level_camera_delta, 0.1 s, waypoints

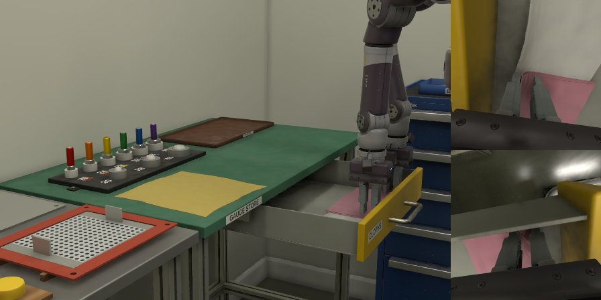R 457 507 1626, -1 100 0, 86 1 -51, 18. L 355 502 1448, 0 100 -1, -86 1 51, 18. Base. Camera 1262, 0 23 97, 100 1 0

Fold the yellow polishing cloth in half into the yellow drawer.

R506501496500499499500 L506501496501500500500 B500500500
